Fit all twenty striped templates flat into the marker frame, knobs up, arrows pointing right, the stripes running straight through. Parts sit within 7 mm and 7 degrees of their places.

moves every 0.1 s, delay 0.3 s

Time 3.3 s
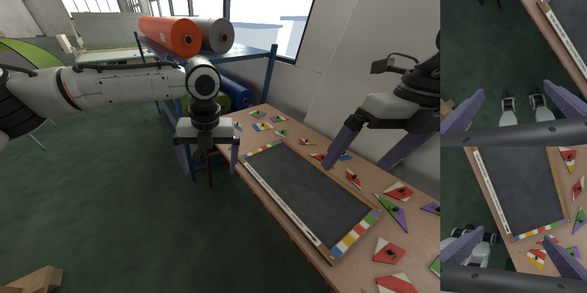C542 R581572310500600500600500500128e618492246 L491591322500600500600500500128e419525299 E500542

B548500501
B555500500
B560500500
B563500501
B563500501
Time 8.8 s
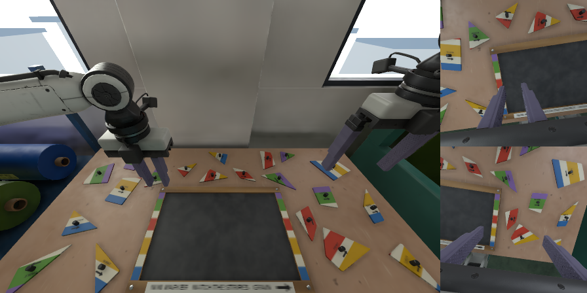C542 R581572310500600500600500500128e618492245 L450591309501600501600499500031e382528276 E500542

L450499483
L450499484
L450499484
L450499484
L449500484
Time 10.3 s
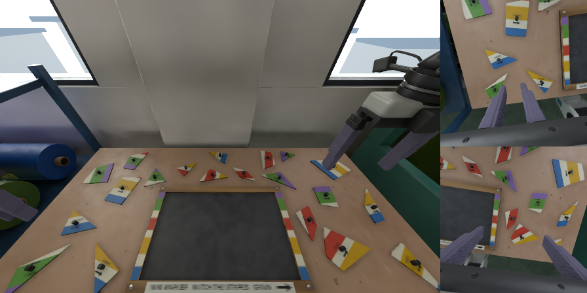C542 R581571310500600500600500500128e618492245 L384589287500600500600500500031e362541218 E500542

R501500500 L500500500
R505499499500501500500
R511498497501502499500
R517497496501502498500e504500488
R521496494501503498500e504499485
R525496492502504498500e506502481
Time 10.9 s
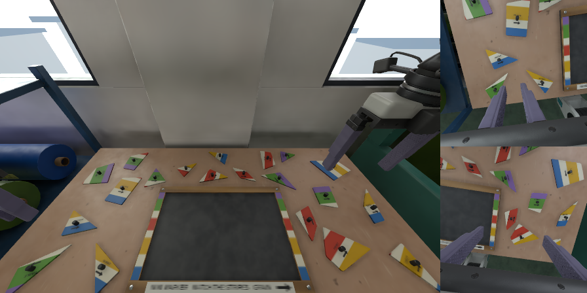C542 R583571309500600500600500499128e619493243 L384590287500600500600500500031e362541218 E500542

R528498490502505498500e508505479
R530499487501505498500e509507478
R530499485501504498500e509510477
R529501484501504498500e509512476
R528504482500504499500e510515477
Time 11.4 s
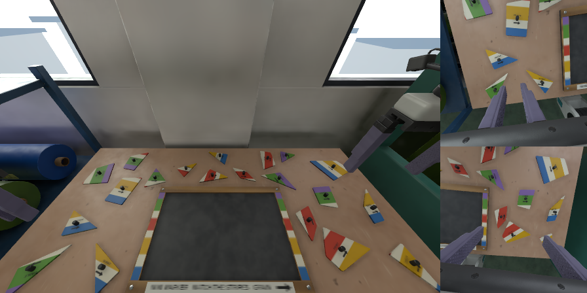C542 R596570305503600503600497492128e623495232 L384590287500600500600500500031e362541218 E500542

R526508482500504500500
R523510482499503500500
R518512483499502501500e509522483
R514514484499501501500e510526485
R510516487499499501500e509526489
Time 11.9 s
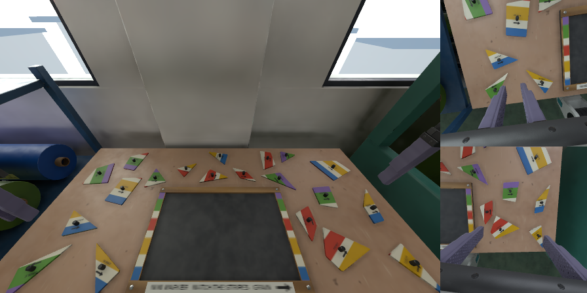C542 R611572296504600505599497485128e628504219 L384590287500600500600500500031e362541218 E500542

R506516489498498501500e508525493
R503516492498497501500e508526496
R500515494498496501500e507523499
R498514496499496501500e505520501
R497513498499496501500e505521502
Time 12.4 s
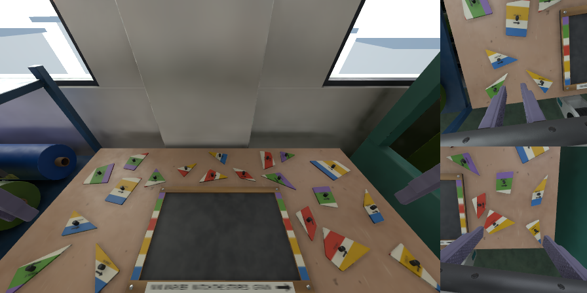C542 R617579289501600503599499485128e632515214 L384590287500600500600500500031e362541218 E500542

R496511499499495500500e504519505
R496509500499495500500e503515506
R497507501499496500500e502510507
R497505501499496499500e502508506
R497504501500497499500e501506504
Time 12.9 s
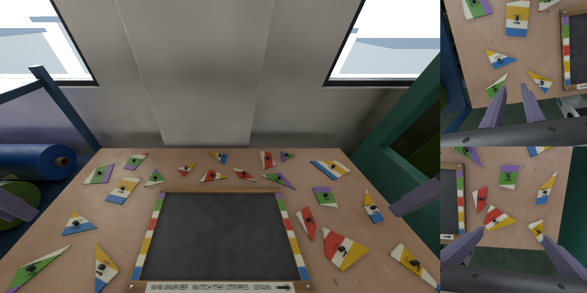C542 R615587287499600501600501494128e636528214 L384590287500600500600500500031e362541218 E500542

R497503501500498500500e501506503
hold
hold
hold
R500503501500500500460 L499503500
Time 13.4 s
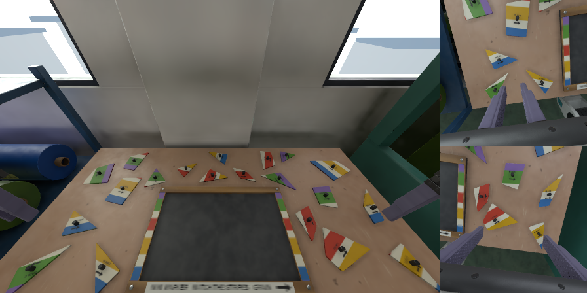C542 R614590288500600500600500500128e636532216 L384590287500600500600500500031e362541218 E500542

R500522505500501500460 L498520502499500500500
R499539510500503500460 L497537504498500500500
R497536516500504500460 L495535506497500500500
R496524521500505500460 L493524507497500500500
R496518524500506500460 L493518507497500500500
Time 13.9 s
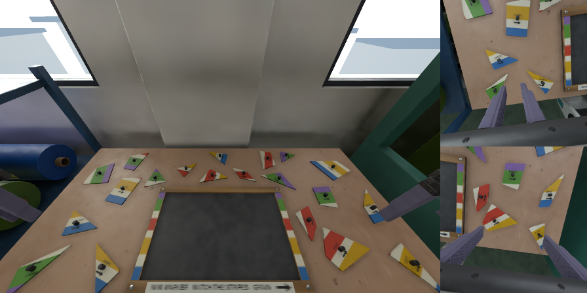C542 R614594289500600500600500499120e636532217 L384593287500600499600500500031e362541218 E500542

R496518525501507500472 L493517507496500500500
R496518525501507500500 L492518508496500500500
R496518525501506499500 L492518509496500500500
R496517526501506499500 L492518508496500500500
R496518526500507500500 L492517508496500501500
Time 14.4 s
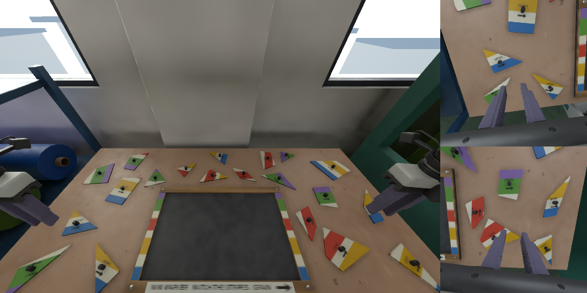C542 R612609301500600500599500488031e637541232 L380609291500600491600500500031e361540225 E500542

R496518525500507500500 L492517508496500501500
R496518525501507500500 L492518508496500500500
R496518525501506500500 L492518507496500500500
R496518525501506499500 L492518508496500500500
R496518524501506499500 L493520508496500500500
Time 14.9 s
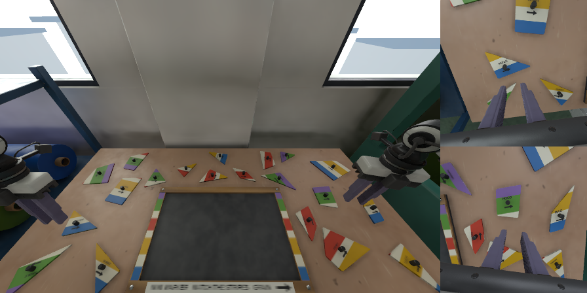C542 R609619315500600499597500475031e634550246 L375619296500598483600500500031e362540235 E500542

R496518522500506500500 L493521507497500500500e504500519
R497518517500505500500 L495518505498500501500
R498516512501503500500 L496514504499500501500
R500510506 L498508502
L499502500500500500500
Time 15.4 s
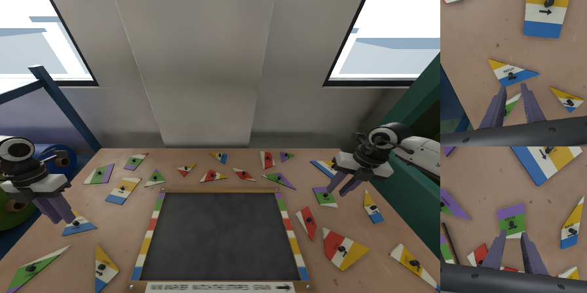C542 R607629327500600499594500465031e629557255 L372629299501597476600499501031e364542244 E500542

hold
hold
L500508500
L500516500
L500517500
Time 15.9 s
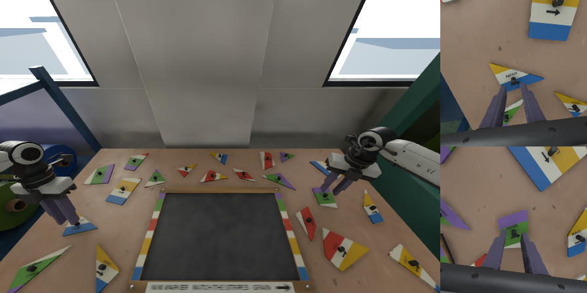C542 R607634330500600500593500462031e627559258 L371633300500597474600500501031e365543247 E500542

L500514500
L500510500
L500506500
L500503500
hold
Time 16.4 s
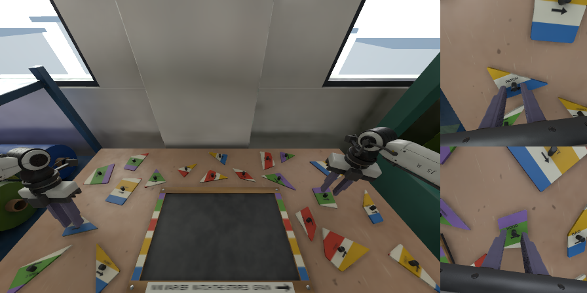C542 R607634330500600500593500462031e627559258 L371640300500597474600500501031e365545249 E500542

hold
L500501500500500500469
hold
hold
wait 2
R499500500 L500501499
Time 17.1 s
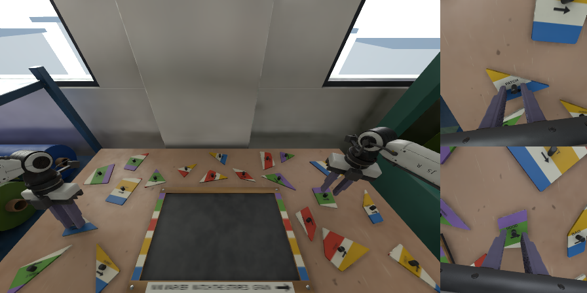C542 R607634330500600500593500462031e627559258 L371641300500597474600500501029e365545249 E500542

L500495499
L501484499
L506475498
L513473495500501500500
L524478492499502500500
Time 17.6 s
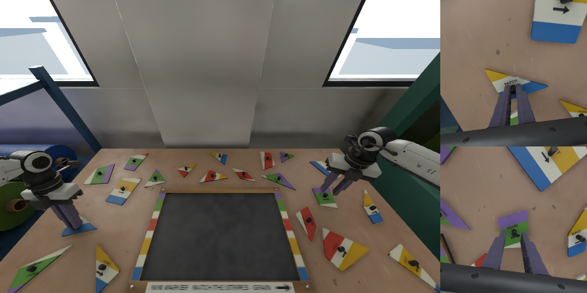C542 R607634330500600500593500462031e627559258 L371640300500597474600500501011e365544248 E500542

L535484488499503500500
L542491485499504500500
L546497483500504499500
Re501500500 L548500483500504499500e501498505
L549500483499504499500
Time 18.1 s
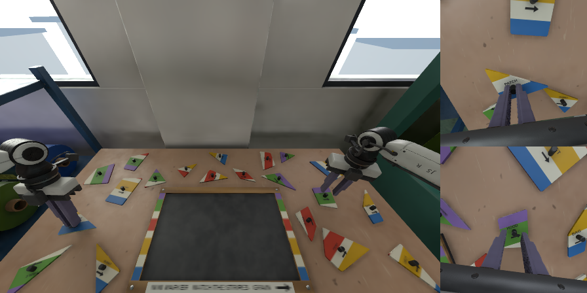C542 R607634330500600500593500462031e627559258 L381629297499597475600501498011e364542244 E500542

L549499483499504499500
L549500482499504499500
L548500482500503499500
L548500483500503499500
L548500483500504499500e514500531
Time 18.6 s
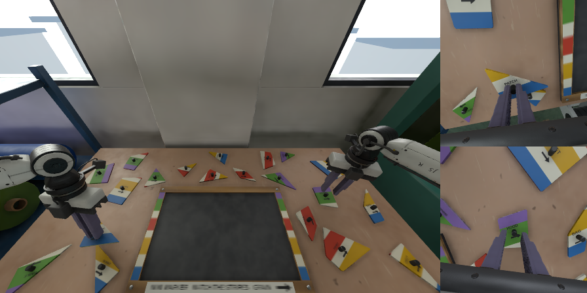C542 R607633330500600500593500462031e627558258 L410627286496597475599501489011e366541250 E500542

L548501483499504499500e519501536
L547501484499504499500e522503537
L545503484500504499500e526505537
L538508486500503499500
L528514489500502499500
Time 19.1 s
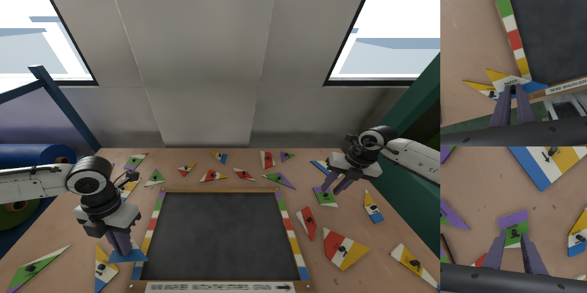C542 R607633330500600500593500462031e627558258 L436627277495597475598501482011e375542268 E500542

L517513494
L507506498
L502501500
L500500500
hold
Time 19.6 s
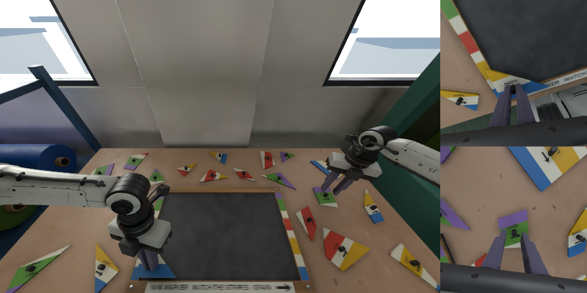C542 R607633330500600500593500462031e627558258 L452632271494597475597500477011e384547279 E500542

R500504500 L500504500
R501510500 L500511501
R500514500 L501513501
R500514500500501499500 L501510500
R500512499 L500506499
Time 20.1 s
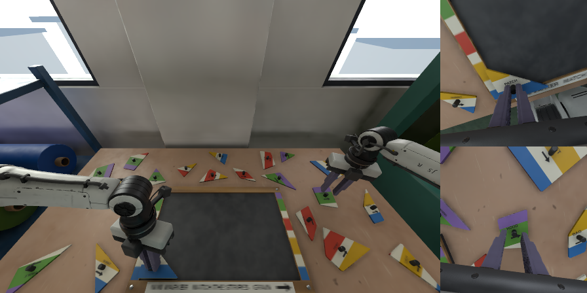C542 R607635330500600500593500462031e627559258 L452634271494597475597500477011e384548279 E500542

R500509500500500500500 L498504498
R500507500 L498503499
R500504500 L499502500
R500502500 L500501500
hold
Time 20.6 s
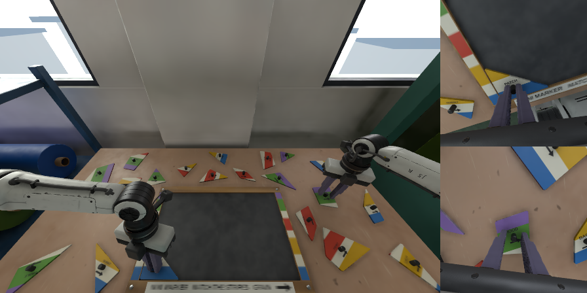C542 R607641330500600500592499462031e626561259 L452638271494597475597500477011e385550279 E500542

hold
hold
R500500500500500500469 L500500500500500500520
hold
hold
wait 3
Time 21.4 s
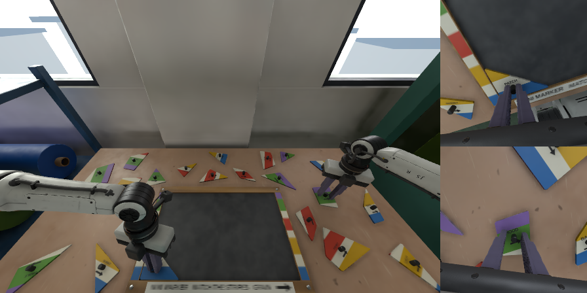C542 R607641330501600500592499462031e626561259 L452638271494597475597500477028e385550279 E500542

R500494500 L500494500
R499483500 L500484500
R494475500 L497476500
R485473498 L493474499500499500500
R473476497500501500500 L488480499499498500500
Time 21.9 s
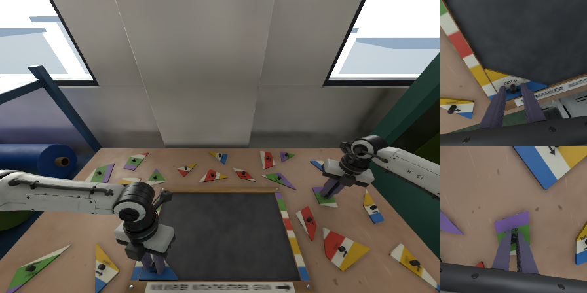C542 R607640330501600500592499462012e626561258 L452637271494597475597500477031e384550279 E500542

R461481496 L483490500499497500500
R452489495499501500500 L479497500500496501500
R448495495 L478500499500496501500
R447499495500502501500 L477501499500496500500
R446500495500502501500 L476500499500496500500
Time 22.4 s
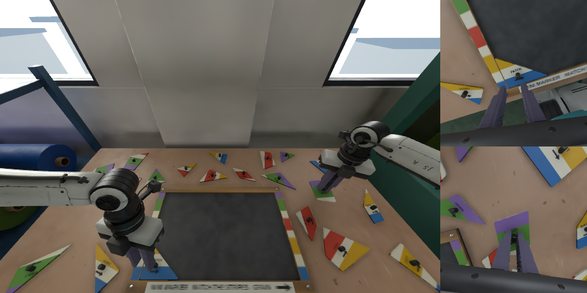C542 R593627329501600501592499461012e625559262 L446627271495597475598500481031e376544271 E500542

R446500494 L476500499500497500500
R446500495500501500500 L476500500500497501500
R446501494 L476500500500496501500
R446500495500501501500 L477500500500496500500
R446499495500502501500 L477500500500496500500
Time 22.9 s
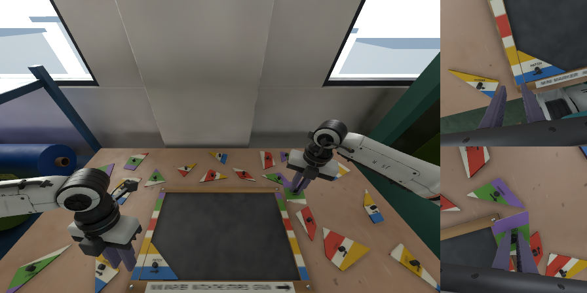C542 R564626326501600500591499458012e614565274 L433627270497597475599500488031e368543256 E500542

R446500495 L477500500500496501500
R448503495500501500500 L477501500500496501500
R450506495500501501500 L478503499500496500500
R458510495500501501500 L481507499500497500500
R469514497 L486513500500498500500
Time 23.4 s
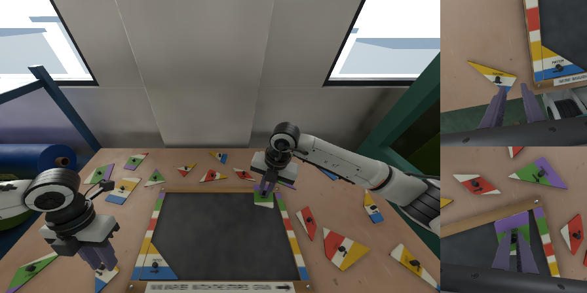C542 R537627323501600500590499456012e600569284 L421627270499597474600500495031e364542244 E500542

R481514499 L492513500
R492507500
L500501500500500501500
hold
L500500500
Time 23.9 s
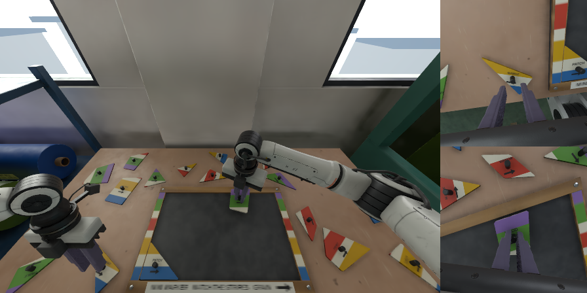C542 R516633321500600499589499455012e584573290 L412632270500597474600500500031e362542236 E500542

R501504499500501500500 L500504500
R502512499 L500511500
R502515500 L501515500
R501511500 L500515500
R500506500500500499500 L500512500
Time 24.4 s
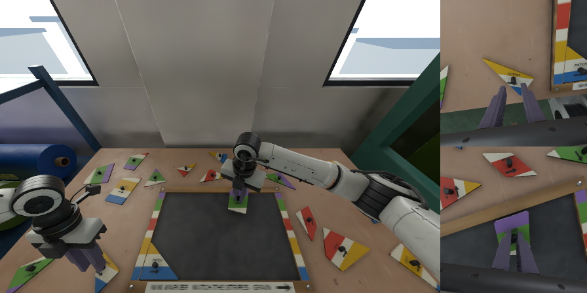C542 R516634320500600500589500454012e585575290 L412633270500597474600500500031e362543238 E500542

R500504501 L500510500
L500507500
R500502501 L500504500
hold
R500501500
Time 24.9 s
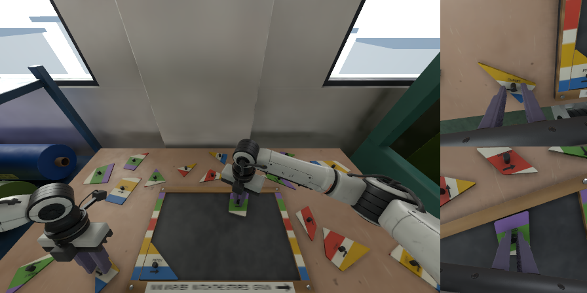C542 R517639321501600500589499454012e584576289 L412640270500597474600500500031e363544240 E500542

hold
hold
R500500500500500500520 L500501500500499500469
hold
hold
hold
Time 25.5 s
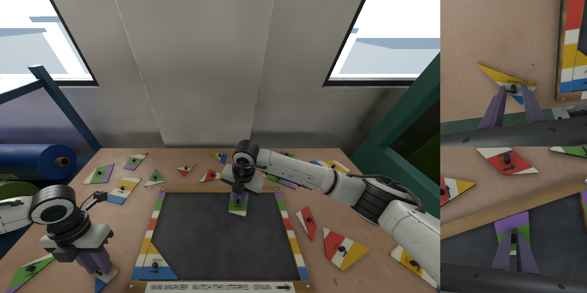C542 R517639321501600500589499454012e584576289 L412640270500597474600500501031e363544240 E500542

hold
R500500500
R500494500 L500495500
R500483500 L501484500
R501476504 L506476500500499500500
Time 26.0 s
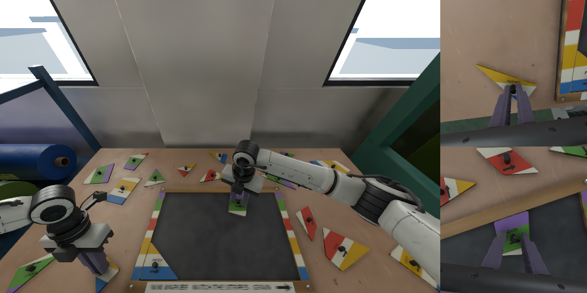C542 R517639321501600500589499454032e584576289 L412640270500597474600500501011e363544240 E500542

R503474510 L514473501500498500500e500494504
R505479518500501500500e498491505 L525477503499496500500e504494517
R507488526 L536484505499493500500e507497530
R508495531500501500500 L544491506499492500500e511500539
R508498534 L549496506500491499500e516502543
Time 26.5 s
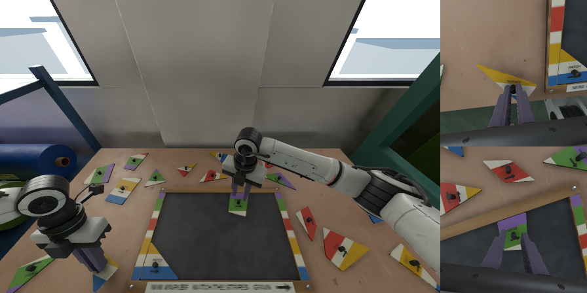C542 R518628325501600500589500454032e584571292 L419629271501597475600500505011e363542242 E500542

R509500535500501501500 L551500506500490499500e520502545
R510500536501502501500 L551500506500490499500e525503545
R509501535 L550501506500491499500e527504542
R508504533501501500500 L547504506500491499500e528507537
R507509528 L540509506501492499500e526508530
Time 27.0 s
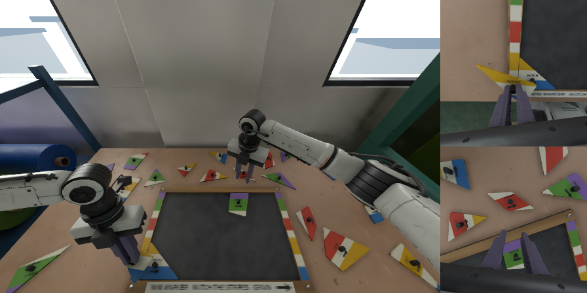C542 R523627344500600499588500452032e580566295 L445626274505597474598501522011e373542266 E500542

R505514521501501500500 L530514504501494499500
R503513513 L518513502
R501506506 L507506502500499499500
L501502501
L500500500
